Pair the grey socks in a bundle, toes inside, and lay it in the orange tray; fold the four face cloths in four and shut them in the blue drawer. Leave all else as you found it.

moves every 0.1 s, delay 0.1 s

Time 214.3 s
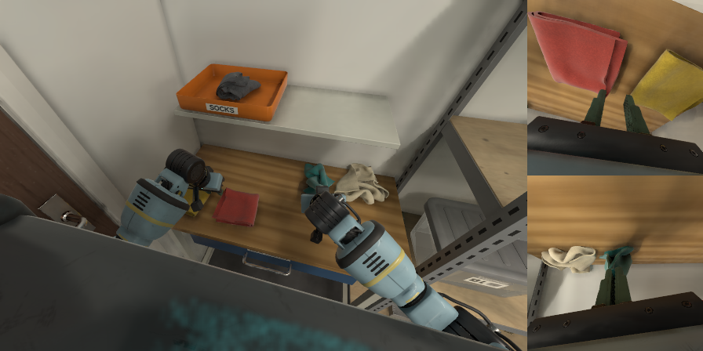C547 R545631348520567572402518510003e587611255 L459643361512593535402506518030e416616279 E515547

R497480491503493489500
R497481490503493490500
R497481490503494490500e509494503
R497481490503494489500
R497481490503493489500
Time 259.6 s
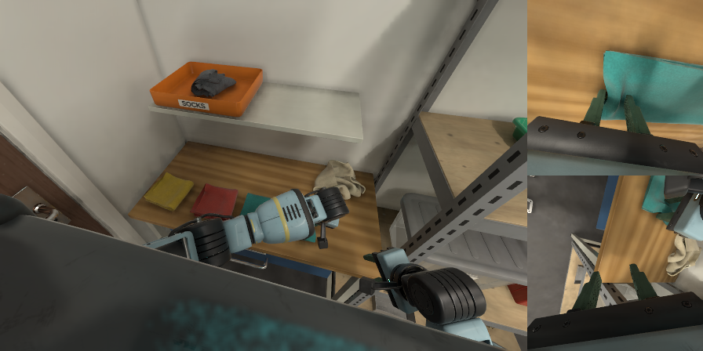C547 R570639297498587549471453583048e583625203 L540659343496594534404487526031e470602296 E515547

L495503502
L496502502500500501497
L496502502
L497502501500500501497
L497502501
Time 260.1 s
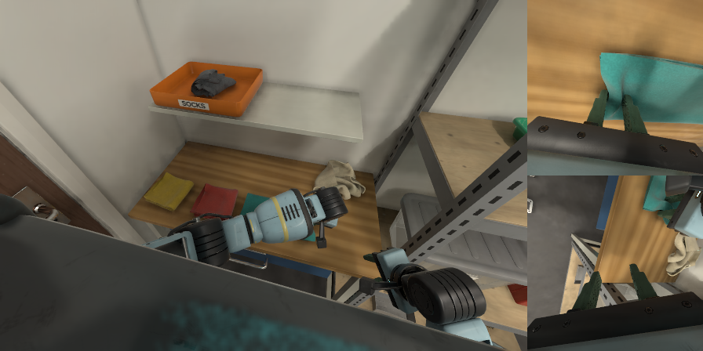C547 R570639297498587549471453583048e583625202 L538659343495594534404486526023e470603296 E515547

L497502501500500501497
hold
L497503501500500501497
L497502501
L497502501500500501497
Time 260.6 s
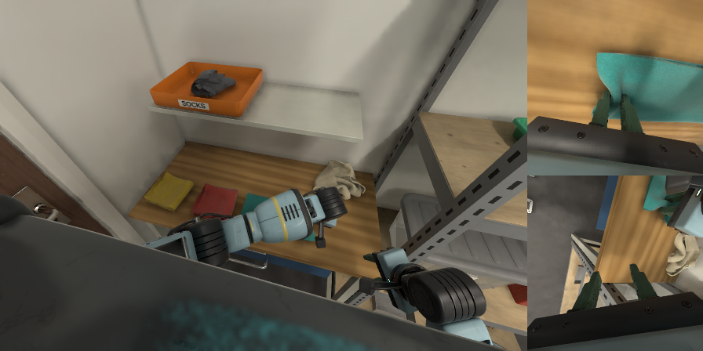C547 R570639297498587549471453583048e583625203 L538659343494594534405485526018e470602296 E515547

hold
L498503501500500501497
L497503501
L498503501500500500497
hold
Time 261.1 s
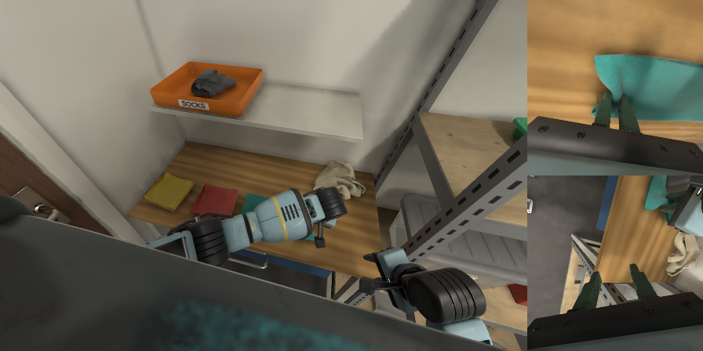C547 R570639297498587549471453583048e583625203 L537659343493594534405484526011e470602296 E515547

hold
L499503500500500500497
L499503500500500500497
L499503500
hold
L499503500499500500497
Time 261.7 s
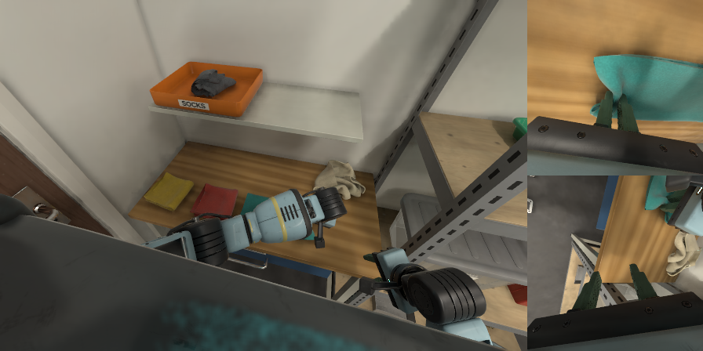C547 R570639297498587549471453583048e583625202 L537659343493594535405484526010e469603296 E515547

hold
hold
L499499500
L499495500500500499497
L498490500500500497500
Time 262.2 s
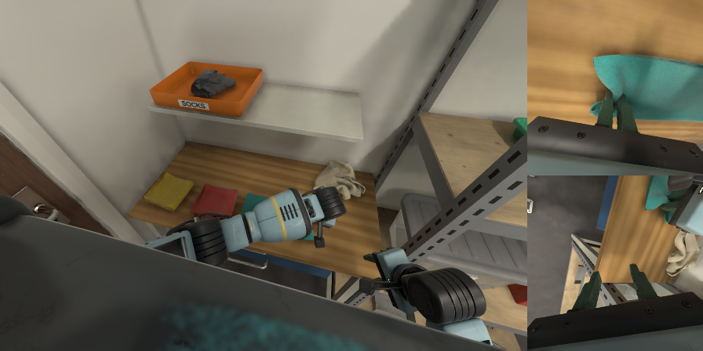C547 R570639297498587549471453583048e583625202 L537658343494594534405484526007e469603296 E515547

L497485500500500496500
L496482500500500496500
L495481500500500495500
L492481501500500495500
L490481502500500495500e482500507
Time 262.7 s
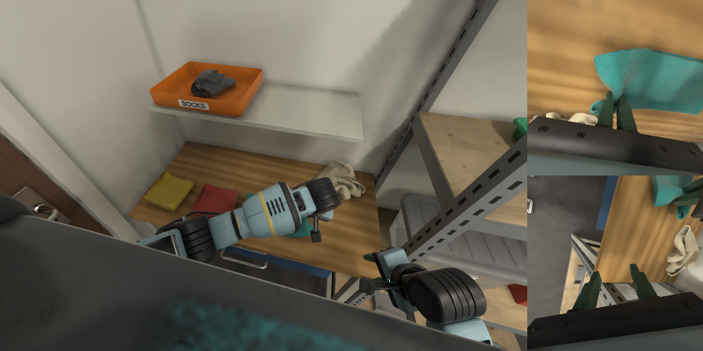C547 R570639297498587549471453583048e583625202 L534648343502594535404492526007e461604298 E515547

L488483503500500495500
L487485504500500495500
L487488504499500494500
L486490504499500493500
L484492504498500493500
